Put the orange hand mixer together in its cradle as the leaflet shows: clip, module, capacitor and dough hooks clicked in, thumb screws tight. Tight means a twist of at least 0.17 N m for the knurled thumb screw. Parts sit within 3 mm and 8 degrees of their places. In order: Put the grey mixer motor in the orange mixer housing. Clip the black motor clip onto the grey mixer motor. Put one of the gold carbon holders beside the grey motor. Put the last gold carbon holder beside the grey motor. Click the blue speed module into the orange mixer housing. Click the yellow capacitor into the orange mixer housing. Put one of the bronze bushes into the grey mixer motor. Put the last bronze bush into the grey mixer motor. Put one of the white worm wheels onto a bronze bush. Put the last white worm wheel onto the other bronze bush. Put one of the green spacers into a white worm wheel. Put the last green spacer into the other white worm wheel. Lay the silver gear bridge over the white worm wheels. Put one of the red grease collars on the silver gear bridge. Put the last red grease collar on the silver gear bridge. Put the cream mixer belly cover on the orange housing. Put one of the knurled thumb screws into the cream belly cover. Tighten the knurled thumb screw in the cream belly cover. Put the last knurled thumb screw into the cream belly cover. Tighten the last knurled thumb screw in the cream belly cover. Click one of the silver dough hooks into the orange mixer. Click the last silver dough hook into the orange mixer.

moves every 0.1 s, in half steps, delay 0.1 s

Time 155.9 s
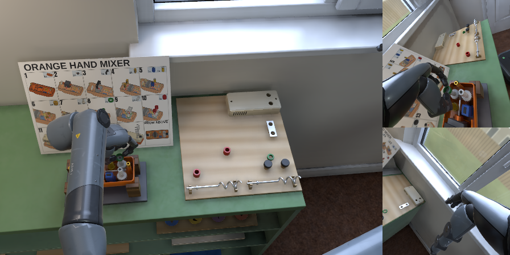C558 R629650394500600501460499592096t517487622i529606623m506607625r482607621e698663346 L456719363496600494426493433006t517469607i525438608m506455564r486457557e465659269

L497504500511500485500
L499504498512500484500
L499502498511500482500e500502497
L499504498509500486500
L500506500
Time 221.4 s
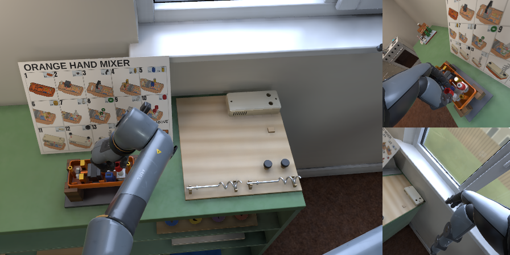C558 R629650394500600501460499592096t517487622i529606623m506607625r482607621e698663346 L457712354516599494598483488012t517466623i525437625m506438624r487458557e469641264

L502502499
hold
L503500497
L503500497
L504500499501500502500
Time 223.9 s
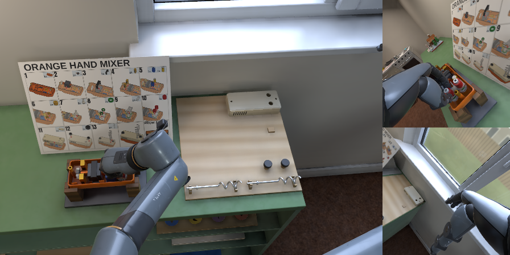C558 R629650394500600501460499592096t517487622i529606623m506607625r482607621e698663346 L459719353496600503599505487012t517466623i525438624m506438624r486457556e468644262

hold
hold
hold
hold
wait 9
Lt501492498i500504499m500504499
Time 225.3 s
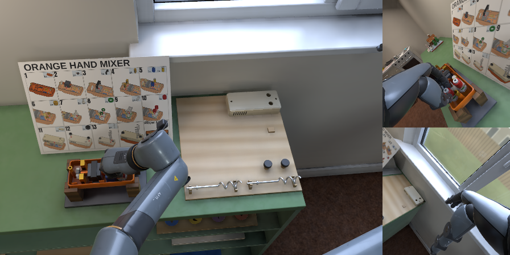C558 R629650394500600501460499592096t517487622i529606623m506607625r482607621e698663346 L459719353496600503599505487012t517466623i525438624m506438624r486457556e468644262

Lt500499500i500501500m500501500
Lt500501500i500499500m500499500
Lt500501500i500499500m500498500
Lt500502500i500498500m500498500
Lt500502500i500497500m500497500
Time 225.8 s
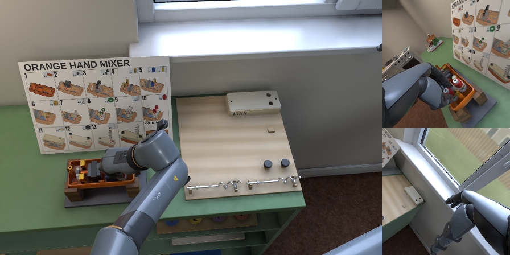C558 R629650394500600501460499592096t517487622i529606623m506607625r482607621e698663346 L459719353496600503599505487016t517469623i525436624m506436624r486457556e468644262

Lt500508500i501492500m500492500r500501503
Lt500514500i501487500m500487500r500501505
Lt500518500i502484500m500484500r500501505
Lt500519500i502483500m500483500r500501506
Lt500519500i502483500m500483500r500501505
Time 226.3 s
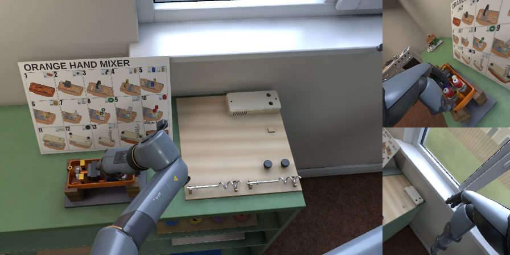C558 R629650394500600501460499592096t517487622i529606623m506607625r482607621e698663346 L459719353496600503599505487048t517485623i527420625m506420625r487458561e468644262

Lt500519500i501486500m500482500r500501504
Li501488500m500487500
Lt500507500r500500501
Lr500500501
hold
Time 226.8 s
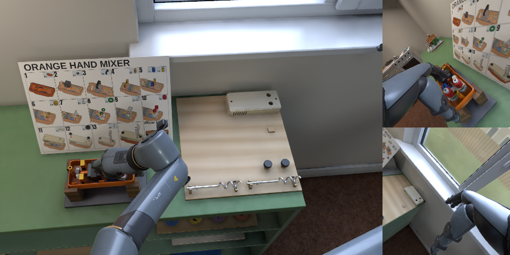C558 R629650394500600501460499592096t517487622i529606623m506607625r482607621e698663346 L459719353496600503599505487091t516507623i529399625m506399625r487460566e468644262

L500492500
L501474502
L511462509500506500500e505484496
L532462525500514500500
L555468542500522500500
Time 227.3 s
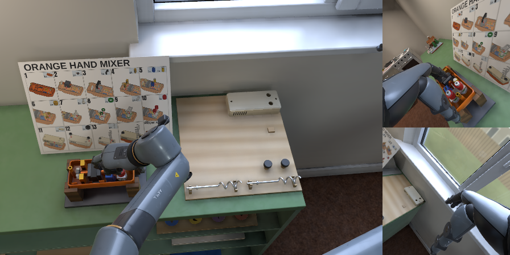C558 R629650394500600501460499592096t517487622i529606623m506607625r482607621e698663346 L460714355496600504599505484091t516507624i529399625m506399625r487460567e469642262

L572474554498528501500
L581478562498532501500
L585486564499532498500e513482558
L585494564499532498500
L585502566499532498500
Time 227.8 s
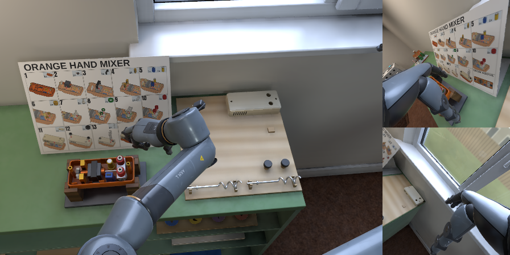C558 R629650394500600501460499592096t517487622i529606623m506607625r482607621e698663346 L481708370497600503591504458091t516507624i529399625m506399625r487460567e471639273

L584510565499532498500
L584514565502532499500e523498565
L584518562500532500500
L584520562500532500500
L582522563500532500500
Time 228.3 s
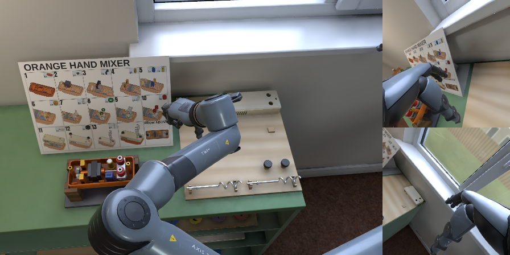C558 R629650394500600501460499592096t517487622i529606623m506607625r482607621e698663346 L504711387498600503574503433091t516507624i529399625m506399625r487460567e477638292

L580526563500530500500e533514564
L582526563502530499500e537516563
L581526562500532497500e539520559
L582526563500532500500e543522558
L582526563500532500500e547524557
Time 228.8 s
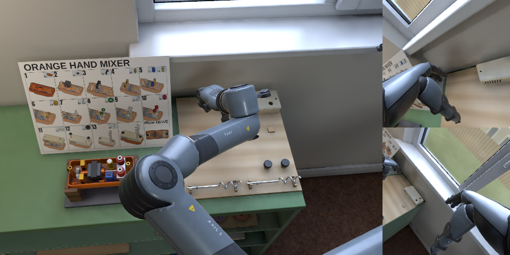C558 R629650394500600501460499592096t517487622i529606623m506607625r482607621e698663346 L526718404499600502552502415091t516507624i529399625m506399625r487460567e486642309

L581528562500532500500e550528554
L580528563500532500500e553532552
L578526562502530499500e556532549
L573522558502528499500e555532542
L563522551500526500500e552534534
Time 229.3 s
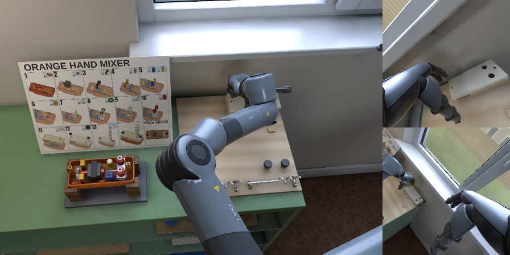C558 R629650394500600501460499592096t517487622i529606623m506607625r482607621e698663346 L549726421500600501525501403091t516507624i529399625m506399625r487460567e501649324

L555524545501522502500e548534527
L546524537503518500500e544528523
L532524528502512499500
L517522517502506499500
hold
